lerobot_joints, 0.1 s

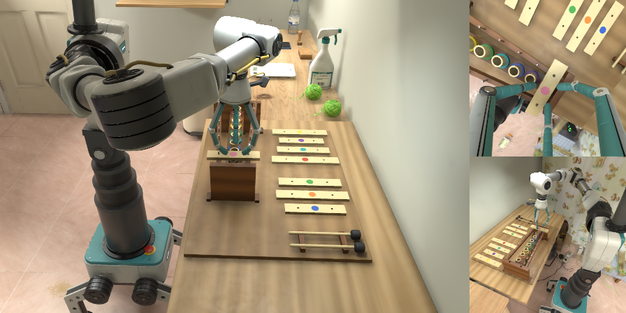R joints 123 57 -105 121 -74 87 -27, 412 -170 163, 1 3 -100, -1 -100 -3, 45, tips 0 -33 199, 23 14 199, -24 14 198. Torso joints 253. Base. Camera 433 -977 699, -2 82 -57, 100 3 0
{"j1.pos": 122.9, "j2.pos": 56.5, "j3.pos": -104.9, "j4.pos": 121.4, "j5.pos": -74.5, "j6.pos": 87.1, "j7.pos": -26.6, "grip.pos": 26, "thumb_x.pos": 0.0, "thumb_y.pos": -32.8, "thumb_z.pos": 199.3, "index_x.pos": 23.3, "index_y.pos": 13.8, "index_z.pos": 198.7, "middle_x.pos": -23.7, "middle_y.pos": 13.9, "middle_z.pos": 198.4, "t1.pos": 252.5, "forward.pos": 0.0, "left.pos": 0.0, "turn_left.pos": 0.0}

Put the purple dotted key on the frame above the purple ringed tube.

{"j1.pos": 122.6, "j2.pos": 48.6, "j3.pos": -104.3, "j4.pos": 113.4, "j5.pos": -72.7, "j6.pos": 86.6, "j7.pos": -26.9, "grip.pos": 32, "thumb_x.pos": 0.0, "thumb_y.pos": -34.9, "thumb_z.pos": 199.2, "index_x.pos": 28.7, "index_y.pos": 17.1, "index_z.pos": 199.6, "middle_x.pos": -28.9, "middle_y.pos": 16.3, "middle_z.pos": 199.4, "t1.pos": 251.0, "forward.pos": -0.1, "left.pos": 0.1, "turn_left.pos": 0.0}
